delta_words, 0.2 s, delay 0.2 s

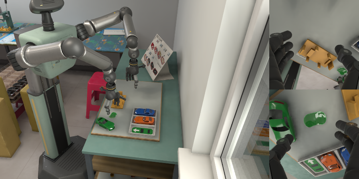R -124 900 1142, 5 100 -1, 53 -2 85, 84, tips 0 -52 145, 23 50 146, 0 50 147, -23 103 129. L 1 849 1378, -2 100 4, 39 5 -92, 86, tips 0 53 144, 23 -51 146, 0 -51 146, -23 -51 147. Base. Camera 995, 1 55 83, 100 -2 0

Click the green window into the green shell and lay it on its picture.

R right 2 down 17 away 10 ccw 1 tipright 1 close 1t500501500m500500500r500499500 L left 5 up 1 away 9 cw 7 open 1t500500500i500500500m500500500r500500500 B500500500
